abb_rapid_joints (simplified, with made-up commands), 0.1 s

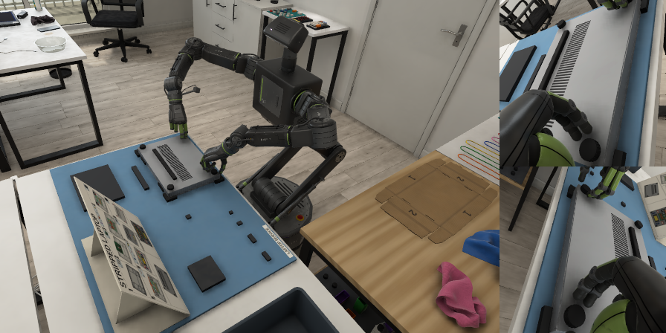R joints 104 51 -111 102 118 -46 -35, 473 -147 59, 0 0 -100, 28 96 0, 35, tips 15 22 124, 24 72 126, 7 72 125, -10 40 66, -21 39 59. L joints 116 51 -126 113 93 -34 11, 468 149 60, 0 0 -100, -65 76 0, 35, tips 15 -21 124, 24 -71 125, 6 -72 125, -10 -40 66, -21 -39 59. Torso joints 257. Base. Camera 983 1070 954, -46 -62 -64, -83 55 7
T_ROB_R: MoveAbsJ [104.4,50.8,-111.3,101.7,117.5,-45.8,-35.3], v10, fine, tool0;
T_ROB_R: g_MoveTo 35.1;
T_ROB_R: Set_thumb [15.2,21.7,124.3];
T_ROB_R: Set_index [24.2,71.9,125.5];
T_ROB_R: Set_middle [6.7,71.8,125.2];
T_ROB_R: Set_ring [-9.8,40.1,65.6];
T_ROB_R: Set_little [-21.4,39.3,59.2];
T_ROB_L: MoveAbsJ [116.4,50.8,-125.6,113.1,93.1,-34.1,10.7], v10, fine, tool0;
T_ROB_L: g_MoveTo 35.1;
T_ROB_L: Set_thumb [14.8,-21.5,124.3];
T_ROB_L: Set_index [23.7,-71.4,124.8];
T_ROB_L: Set_middle [6.1,-71.8,125.0];
T_ROB_L: Set_ring [-9.9,-40.2,65.7];
T_ROB_L: Set_little [-21.2,-39.5,59.5];
Set_torso [257.0];
Set_base [0.0,0.0,0.0];

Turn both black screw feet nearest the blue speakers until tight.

T_ROB_R: MoveAbsJ [100.0,47.9,-106.1,94.3,126.0,-56.1,-55.1], v300, fine, tool0;
T_ROB_R: Set_thumb [15.1,21.8,124.3];
T_ROB_R: Set_index [24.2,72.5,125.4];
T_ROB_R: Set_middle [6.6,71.4,125.3];
T_ROB_R: Set_ring [-9.8,40.2,65.0];
T_ROB_R: Set_little [-20.9,39.3,58.9];
T_ROB_L: MoveAbsJ [114.4,51.0,-122.0,117.9,73.1,-41.1,41.5], v200, fine, tool0;
T_ROB_L: g_MoveTo 34.8;
T_ROB_L: Set_thumb [14.9,-21.4,124.3];
T_ROB_L: Set_index [23.7,-70.7,124.8];
T_ROB_L: Set_ring [-10.0,-40.1,65.1];
T_ROB_L: Set_little [-20.9,-39.5,59.6];
Set_base [0.0,-0.1,0.0];
